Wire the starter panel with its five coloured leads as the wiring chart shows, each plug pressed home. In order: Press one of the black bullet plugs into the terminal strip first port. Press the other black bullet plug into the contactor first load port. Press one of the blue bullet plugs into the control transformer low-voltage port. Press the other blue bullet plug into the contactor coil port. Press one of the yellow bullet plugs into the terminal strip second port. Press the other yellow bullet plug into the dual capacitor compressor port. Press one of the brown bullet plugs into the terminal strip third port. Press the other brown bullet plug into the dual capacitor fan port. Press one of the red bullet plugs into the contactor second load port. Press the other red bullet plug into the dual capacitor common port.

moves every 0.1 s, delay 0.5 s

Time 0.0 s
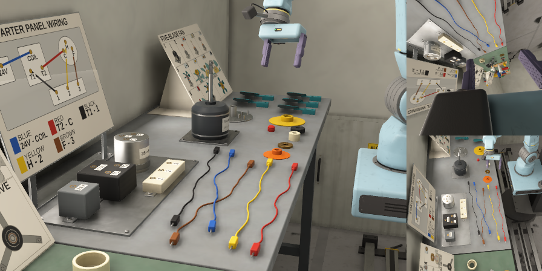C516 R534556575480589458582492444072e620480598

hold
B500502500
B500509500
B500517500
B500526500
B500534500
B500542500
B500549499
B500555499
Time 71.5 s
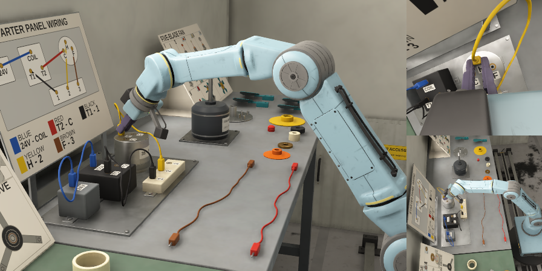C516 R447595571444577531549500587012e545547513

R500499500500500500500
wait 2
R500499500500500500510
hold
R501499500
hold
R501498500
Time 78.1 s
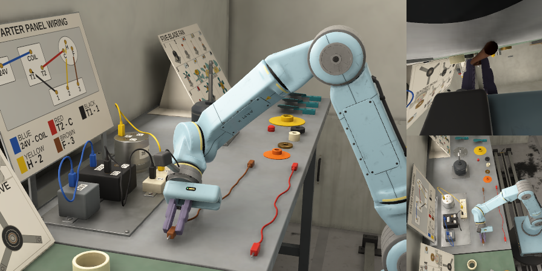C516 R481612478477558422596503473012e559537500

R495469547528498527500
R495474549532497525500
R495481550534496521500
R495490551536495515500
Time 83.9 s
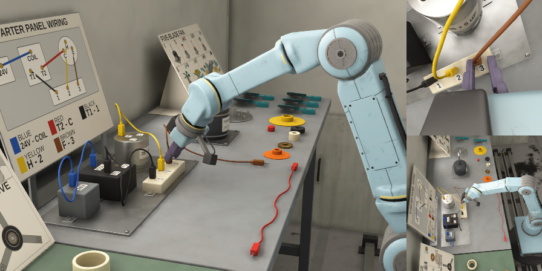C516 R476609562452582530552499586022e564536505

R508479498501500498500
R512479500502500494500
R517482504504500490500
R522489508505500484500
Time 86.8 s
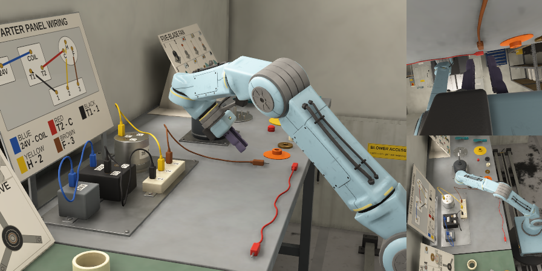C516 R523609579569571484523500597022e535558523

R517514499
R509514499
R503510499
R501506500
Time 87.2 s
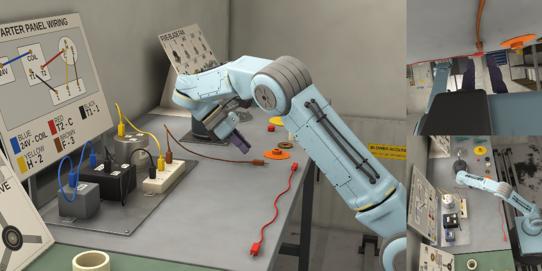C516 R527611579569571484522500597022e537556522

hold
R500501500500500500478
hold
hold
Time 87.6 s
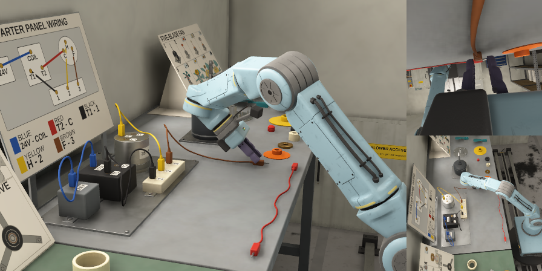C516 R532617578569571484522500597022e539554522

hold
hold
hold
R500499500
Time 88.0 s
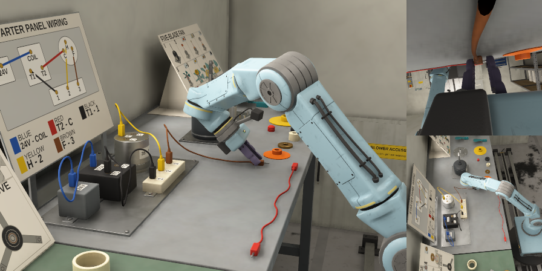C516 R532618578569571484522500597013e538554522

R500497500
R499493500
R497486500501500501500
R494480499501500503500
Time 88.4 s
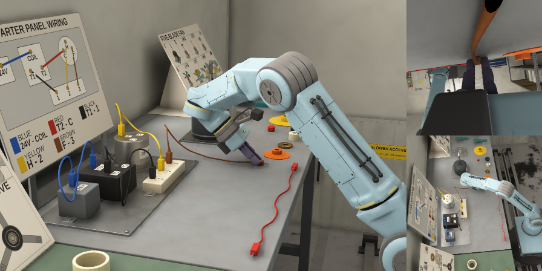C516 R532618578569571484522500598012e538554522

R486473499503501508500
R477469499505502513500
R466466498507503519500
R456466497509504524500
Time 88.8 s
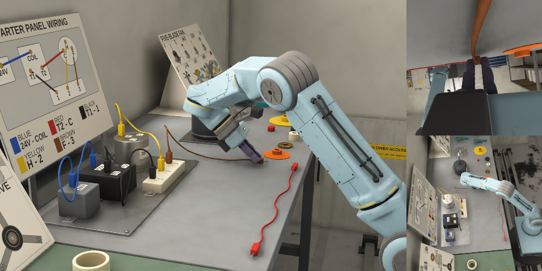C516 R531614578569571485522500597012e539554521

R448466497511505528500
R442469497512506531500
R438474497513506533500
R437479497513506534500e505493484
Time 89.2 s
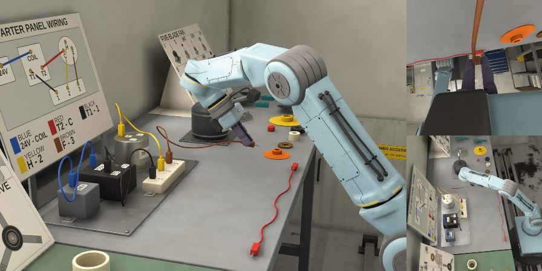C516 R521601578554584489525497597012e543550519

R440486497513506533500e503493481
R445492498512506530500e504493482
R448495498511506529500e505493483
R451497498510505528500
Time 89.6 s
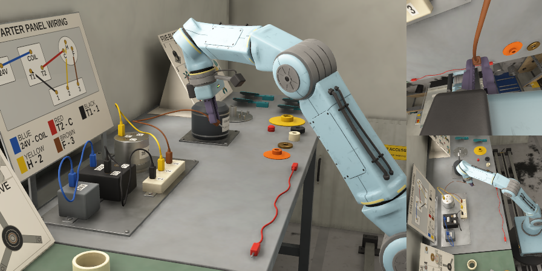C516 R497588577512599503534493594012e547547516

R455501499510505525500
R464506499509504521500
R472510498507503517500
R482512500504502511500
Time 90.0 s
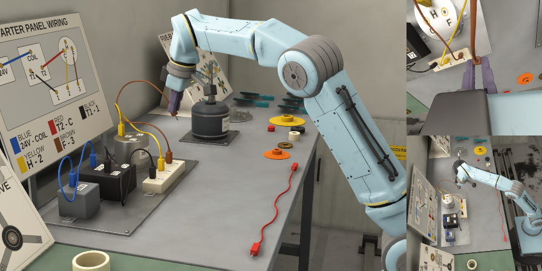C516 R473583575469593521545495589012e548544509

R490512500502501506500
R496509500
R500505500
R500503500
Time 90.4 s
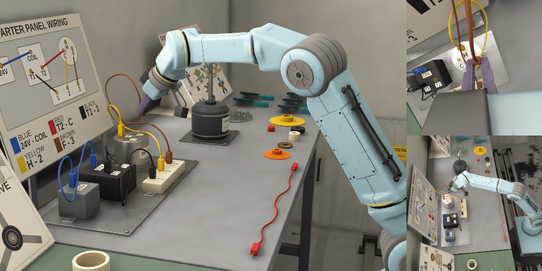C516 R456585575443575534551499586012e548543504

hold
hold
hold
hold
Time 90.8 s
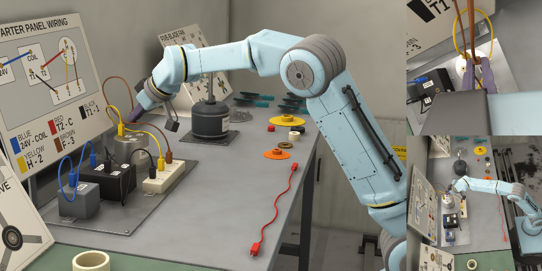C516 R454588575439571536551500586012e547543504

R500501500
R500504500
R500506500
R500506501500500499500
R500505500
R500505500
R500505500
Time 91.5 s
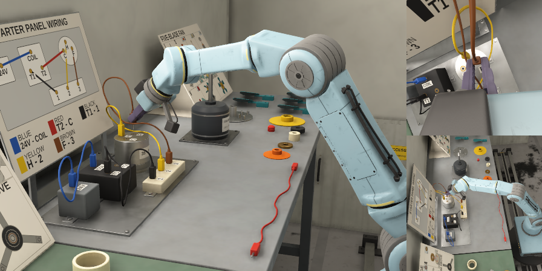C516 R454589575439571536551500586012e547544504

R500506500500500499500
R500507500
R500508500499500498500
R500510500
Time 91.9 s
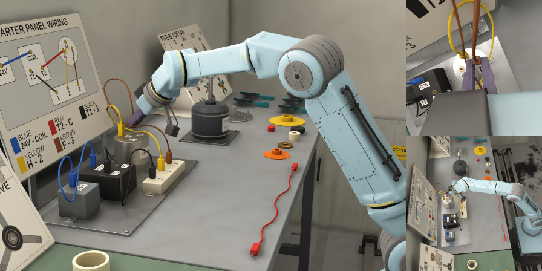C516 R454592575440571536551500586012e547544504

R500510500
R500511500
R500513500498501498500
R500515500
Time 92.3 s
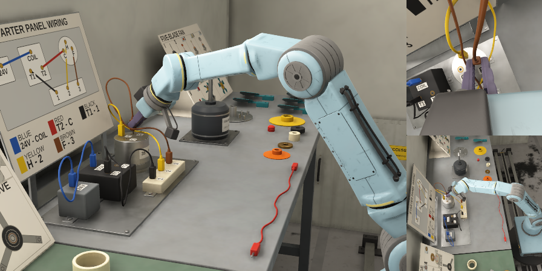C516 R454593575440571536551500586012e546544505

R500513500
R500508500
R500505500499500498500
R500503500499500499500
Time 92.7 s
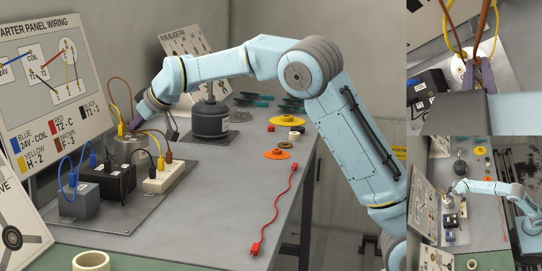C516 R454594575440571536551499586012e546544505

R500500500499500500500
R501499500
R501498500500500500500
hold
hold
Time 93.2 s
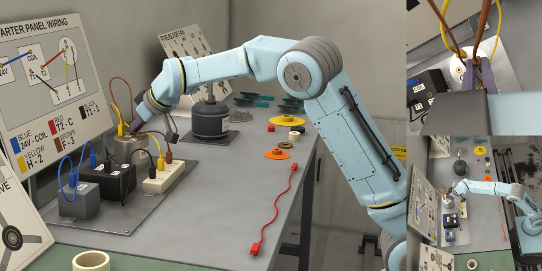C516 R454595575440571536552500586012e546544505

R501498500500500500510
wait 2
R500500500
R500498500
R502493499
